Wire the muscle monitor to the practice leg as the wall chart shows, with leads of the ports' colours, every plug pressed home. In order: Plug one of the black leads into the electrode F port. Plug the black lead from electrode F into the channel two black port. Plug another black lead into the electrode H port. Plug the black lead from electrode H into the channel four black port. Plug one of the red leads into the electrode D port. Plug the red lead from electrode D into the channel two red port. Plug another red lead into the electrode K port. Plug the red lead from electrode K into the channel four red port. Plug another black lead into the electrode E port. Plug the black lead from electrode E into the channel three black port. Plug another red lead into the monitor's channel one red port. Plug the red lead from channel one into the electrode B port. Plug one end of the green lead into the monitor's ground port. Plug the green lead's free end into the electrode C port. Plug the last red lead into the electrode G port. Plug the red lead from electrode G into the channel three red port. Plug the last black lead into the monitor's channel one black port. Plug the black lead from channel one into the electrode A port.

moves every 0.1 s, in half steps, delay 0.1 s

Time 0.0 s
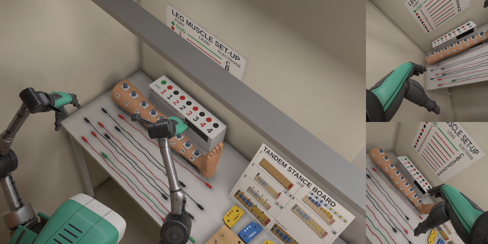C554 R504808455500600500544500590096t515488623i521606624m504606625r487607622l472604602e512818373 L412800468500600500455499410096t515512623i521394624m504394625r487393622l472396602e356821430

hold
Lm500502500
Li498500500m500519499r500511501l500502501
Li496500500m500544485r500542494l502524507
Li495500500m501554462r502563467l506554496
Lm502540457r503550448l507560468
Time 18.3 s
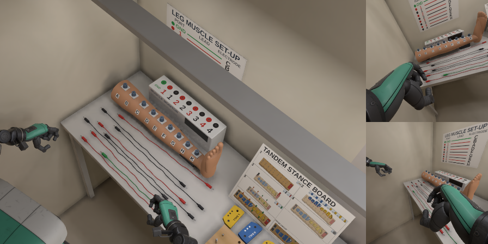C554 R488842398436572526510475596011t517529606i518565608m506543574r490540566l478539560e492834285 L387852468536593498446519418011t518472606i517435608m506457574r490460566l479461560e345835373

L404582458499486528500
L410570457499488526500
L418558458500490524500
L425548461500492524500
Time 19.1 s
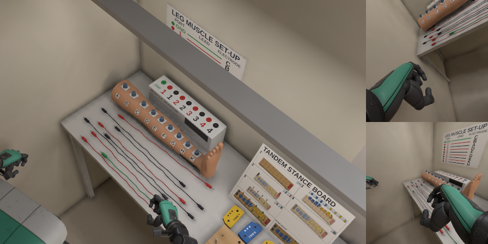C554 R488842398436572526510475596011t517529606i518565608m506543574r490540566l478539560e492834285 L353876452504600501455503411011t518472606i517435608m506457574r490460566l479461560e335833349

L481510488
L492504495500500502500
hold
L500498500
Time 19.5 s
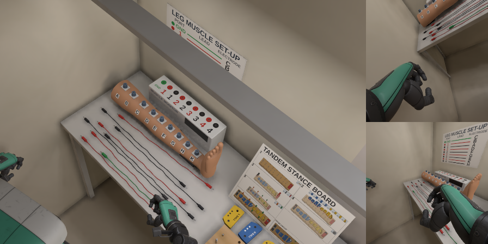C554 R488842398436572526510475596011t517529606i518565608m506543574r490540566l478539560e492834285 L350878450501600501455501411011t518472606i517435608m506457574r490460566l479461560e334832346

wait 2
L500500500
hold
B504501497
B510503493
B517505489
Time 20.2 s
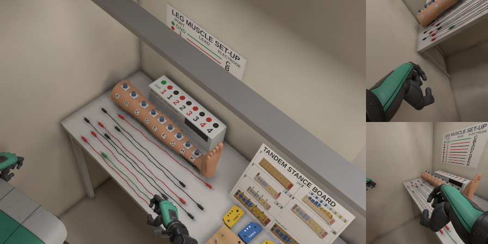C554 R489841398436572526511474596011t517529606i518565608m506543574r490540566l478539560e492834286 L350877451501600501455501411011t518472606i517435608m506457574r490460566l479461560e334832347

B524506486
B530507482
B535509478
B539510474
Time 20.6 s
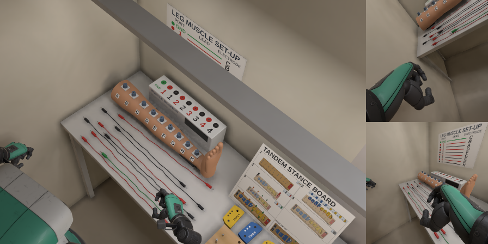C554 R494841406437572529515475596011t517529606i518565608m506543574r490540566l478539560e492834292 L358877465501600501451501413011t518472606i517435608m506457574r490460566l479461560e337832359

B544511472
B547512470
B549513469
B550512468
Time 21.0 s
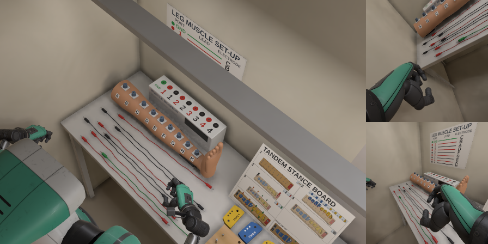C554 R504841417440572534523475594011t517529606i518565608m506543574r490540566l478539560e493834304 L373877487501600501444501417011t518472606i517435608m506457574r490460566l479461560e344832383

B551512468
B550512468
B548512469
B546511471
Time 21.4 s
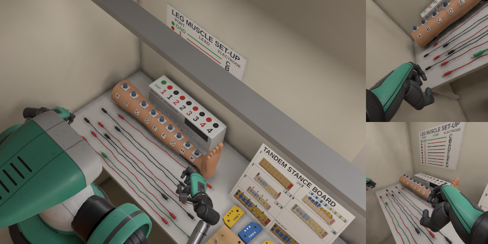C554 R517842430443572539531475592011t517529606i518565608m506543574r490540566l478539560e496834317 L393878511501600501437501423011t518472606i517435608m506457574r490460566l479461560e354832410

B543511473
B538510476
B532509479
B527507483
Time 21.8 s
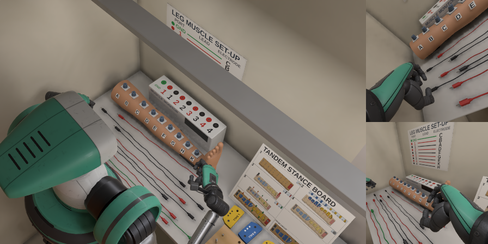C554 R528842439446572543538475589011t517529606i518565608m506543574r490540566l478539560e499834329 L411878529501600500431501427011t518472606i517435608m506457574r490460566l479461560e364832432

B521506487
B515504491
B508502495
hold
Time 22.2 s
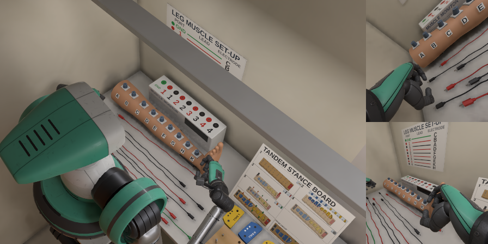C554 R534842443448572545541475588011t517529606i518565608m506543574r490540566l478539560e500834335 L419878537501600500429501430011t518472606i517435608m506457574r490460566l479461560e370832443

hold
hold
hold
hold
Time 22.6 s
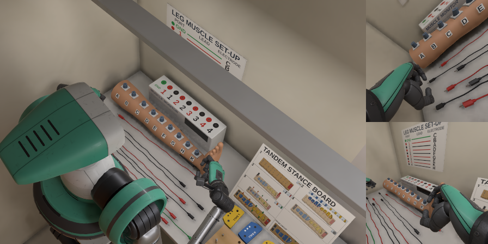C554 R534841443448572545541475588011t517529606i518565608m506543574r490540566l478539560e501834335 L419877537501600501429501430011t518472606i517435608m506457574r490460566l479461560e371832444

L502500502
L503492508
L506488519
L510502537
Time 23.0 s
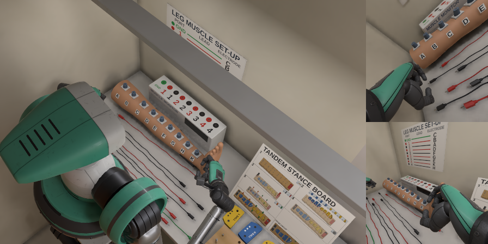C554 R534842443448572545541475588011t517529606i518565608m506543574r490540566l478539560e501834335 L420877538501600501429501430011t518472606i517435608m506457574r490460566l479461560e371832444

L517524552500498502500
L519554554
L514574546500498502500
L507568527
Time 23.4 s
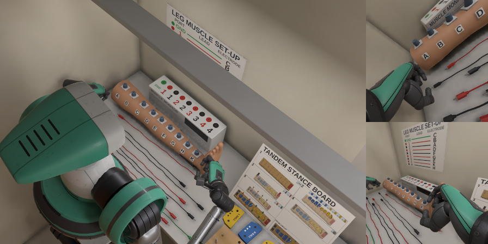C554 R534842443448572545541475588011t517529606i518565608m506543574r490540566l478539560e501834335 L423884548500600500429500429011t518472606i517435608m506457574r490460566l479461560e375833453

L503546512
L502522502
L502508498
hold
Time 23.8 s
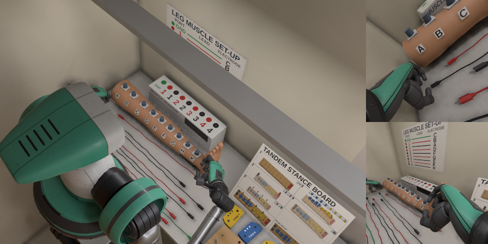C554 R534841443448572545541475588011t517529606i518565608m506543574r490540566l478539560e501834335 L423892551500600500430500429011t518472606i517435608m506457574r490460566l479461560e378834457

hold
L502508498i500499500
L504514496
L507524495
L507530495
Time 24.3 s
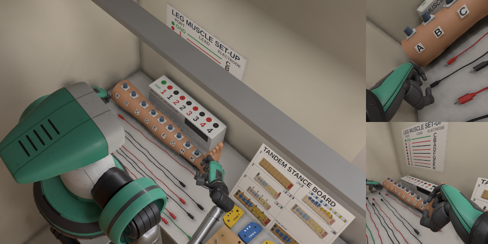C554 R534841443448572545541475588011t517529606i518565608m506543574r490540566l478539560e501834335 L423893551500600500430500429011t518472606i517435608m506457574r490460566l479461560e379834457

L509532495
L506526497t500497500i500502500
L504516498t500495500i501505500
L500508500
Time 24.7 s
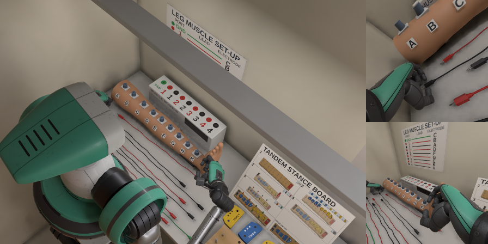C554 R534842443448572545541475588011t517529606i518565608m506543574r490540566l478539560e501834335 L425899550500600500430500429011t518471606i517435608m506457574r490460566l479461560e380835457

L498504500i501505500
Li500505500
Lt500499500i500505500
Li499500500
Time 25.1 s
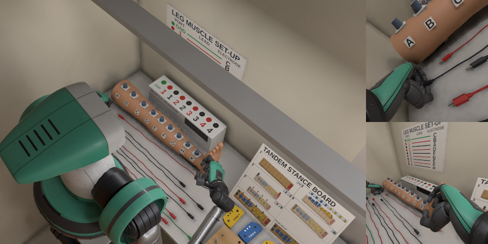C554 R534841443448572545541475588011t517529606i518565608m506543574r490540566l478539560e501834335 L425900550500600500430500429003t518467606i519441608m506457574r490460566l479461560e381835457

Lt500499499i500501499m500500499r500500499l500500499
Lt500497498i500503498m500500497r500500497l500500497
L500498500t500496497i501505497
L500492500i501505498m500500497r500500497l501500497
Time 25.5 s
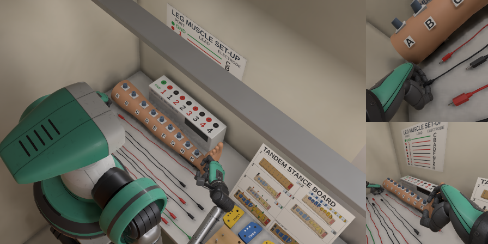C554 R534842443448572545541475588011t517529606i518565608m506543574r490540566l478539560e501834335 L425900550500600500430500429002t518466606i518442607m506457573r490460565l479461559e380835457

L500480500498500500500t501495498i501506498m500500497r500500497l501499497
L502468498496500498500m500500497r500500497
L507448491491500491500m500500497r500500497l500500498
R500498500 L514430481485500485500t500494498m500500497r500500497l500500498
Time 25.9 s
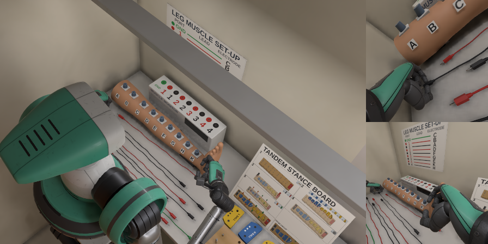C554 R534842443448572545541475588011t517529606i518565608m506543574r490540566l478539560e501834335 L425897550500600499430500429000t518466606i519444607m506457569r491460561l479460555e380835457

R494488503498500498500 L523414472480500480500i501506498m500500497l500500498e492498497
R485476511498500496500 L532408463476500476500m500500497r499499498l500499498
R468458523497498492500 L541412452474500473500
R452446536495496487500 L546418444474500473500m500499498r500499498l500499499
